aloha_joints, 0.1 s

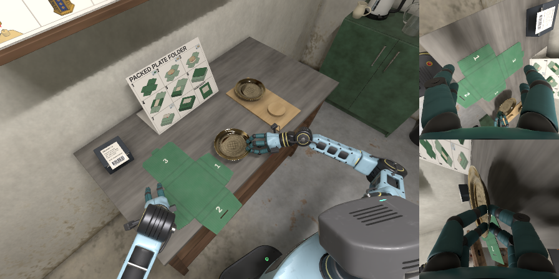R joints 18 62 -28 111 -83 36 -39, 527 -172 894, 53 73 -44, -26 -36 -90, 0, tips 18 -8 130, 19 4 129, -19 4 130, -19 -8 130. L joints 48 75 -24 135 -100 95 43, 428 267 1016, 46 -7 -88, 87 -13 47, 112, tips 19 66 131, 19 -66 131, -19 -66 131, -19 66 131. Torso joints 628. Base. Camera 146 249 1745, 48 -28 -83, -51 -86 0
[0.839, 1.301, -0.422, 2.359, -1.742, 1.654, 0.747, 1.00, 0.019, 0.066, 0.131, 0.019, -0.066, 0.131, -0.019, -0.066, 0.131, -0.019, 0.066, 0.131, 0.312, 1.074, -0.484, 1.944, -1.452, 0.636, -0.686, 0.00, 0.018, -0.008, 0.130, 0.019, 0.004, 0.129, -0.019, 0.004, 0.130, -0.019, -0.008, 0.130, 0.628, 0.000, 0.000, 0.000]

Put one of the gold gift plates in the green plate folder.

[0.836, 1.305, -0.420, 2.360, -1.740, 1.650, 0.746, 1.00, 0.019, 0.066, 0.131, 0.019, -0.066, 0.131, -0.019, -0.066, 0.131, -0.019, 0.066, 0.131, 0.394, 0.962, -0.600, 1.980, -1.596, 0.656, -0.598, 0.00, 0.018, 0.010, 0.120, 0.019, -0.022, 0.111, -0.019, -0.023, 0.111, -0.019, 0.022, 0.111, 0.628, 0.000, 0.000, 0.000]
